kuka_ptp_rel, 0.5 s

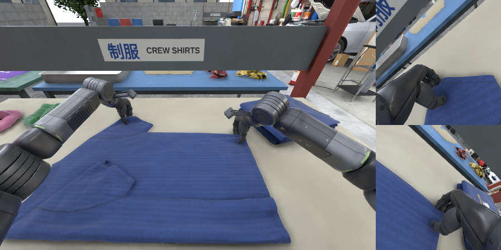R joints 89 40 -65 91 -128 79 -135, 654 -206 815, 0 0 -100, 100 1 0, 34, tips 15 21 124, 21 69 126, 4 70 125, -12 70 122, -28 72 109. L joints 96 27 -64 45 59 -65 16, 777 286 816, 0 0 -100, -100 -1 0, 35, tips 15 -21 124, 21 -70 126, 4 -71 125, -12 -71 122, -28 -72 109. Torso joints 136. Base. Head 0 24. Camera 210 0 1220, 79 0 -61, 0 -100 0

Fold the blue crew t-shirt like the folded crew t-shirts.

R: PTP_REL {A1 -0.24, A2 0.69, A3 0.02, A4 1.58, A5 -0.03, A6 0.43, A7 0.79}
R: GRIP(19.0)
R: SET_thumb({thumb_x 0.7, thumb_y 4.4, thumb_z -0.3})
R: SET_index({index_x 0.0, index_y -7.6, index_z -0.6})
R: SET_middle({middle_x 0.0, middle_y -7.7, middle_z 0.1})
R: SET_ring({ring_x 0.0, ring_y -7.7, ring_z 0.0})
R: SET_little({little_x -0.2, little_y -7.7, little_z 0.1})
L: PTP_REL {A1 -0.71, A2 1.68, A3 0.05, A4 3.40, A5 -0.34, A6 -0.77, A7 1.58}
L: GRIP(17.2)
L: SET_thumb({thumb_x -0.1, thumb_y -6.2, thumb_z -0.2})
L: SET_index({index_x 0.0, index_y 9.0, index_z 0.1})
L: SET_middle({middle_x 0.1, middle_y 7.7, middle_z -0.2})
L: SET_ring({ring_x 0.0, ring_y 7.7, ring_z 0.0})
L: SET_little({little_x -0.2, little_y 7.7, little_z 0.0})
